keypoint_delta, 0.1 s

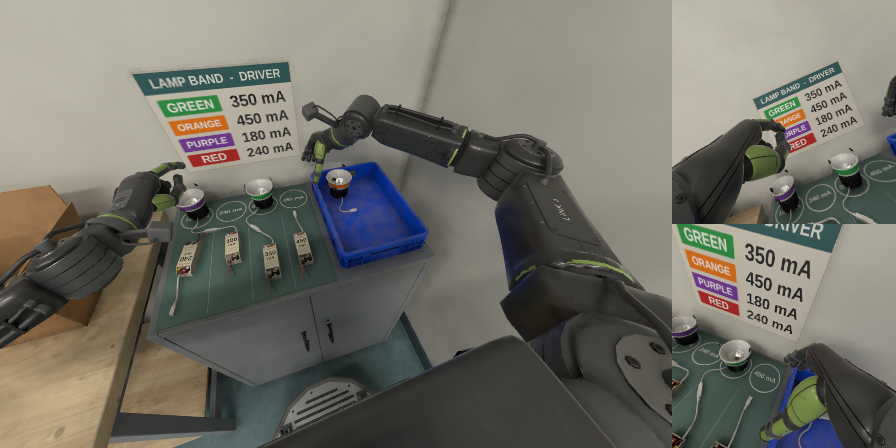R -72 365 539, -40 91 -12, -32 -2 95, 96, tips 15 -10 124, 21 103 125, 4 103 126, -12 104 122, -28 103 103. L -328 317 366, 9 70 70, 25 67 -70, 0, tips 33 -78 95, 29 -110 122, 5 -40 64, -10 -38 59, -22 -37 54. Base. Head -20 48. Camera 1446, 0 74 67, 100 0 0

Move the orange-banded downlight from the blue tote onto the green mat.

R496502505t500500501i500500500m500500500r500500500l500500501 L496503505501500499501500499t501500501i500500500m500500500r500500500l500500500 B501500501
